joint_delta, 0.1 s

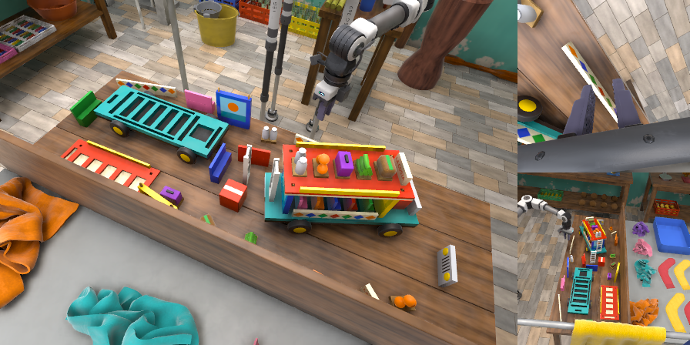R joints -70 101 91 103 81 87 83, 716 160 130, 0 1 -100, -90 43 1, 23. Torso joints 624. Base. Camera 1389 127 721, -56 -12 -82, -30 95 6

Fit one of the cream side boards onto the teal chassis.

R535486525471513480402500
